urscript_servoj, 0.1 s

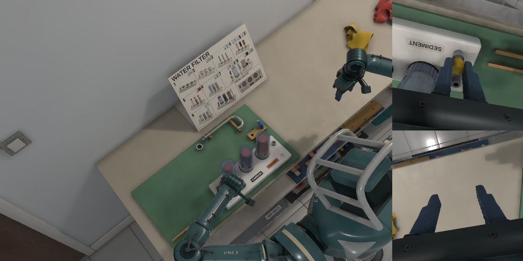R joints 103 78 -82 116 102 -107 40, 361 -360 1063, 0 0 -100, 0 100 0, 54. L joints 102 56 -114 128 76 -72 74, 386 209 901, 18 0 -98, -1 100 0, 16. Torso joints 381. Base. Camera -45 462 2393, 44 -20 -88, -62 -78 -13
servoj([1.7928, 1.3663, -1.4237, 2.0329, 1.7762, -1.8722, 0.6991]) # right
rq_move(129) # right
servoj([1.7745, 0.9771, -1.9913, 2.2323, 1.3296, -1.2526, 1.2976]) # left
rq_move(218) # left
set_torso([0.381])
set_base([0.000, 0.000, 0.0000])

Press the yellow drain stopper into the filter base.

servoj([1.7923, 1.3647, -1.4242, 2.0312, 1.7758, -1.8723, 0.6989]) # right
servoj([1.7501, 0.9696, -2.0207, 2.2230, 1.2854, -1.2154, 1.3119]) # left
rq_move(254) # left
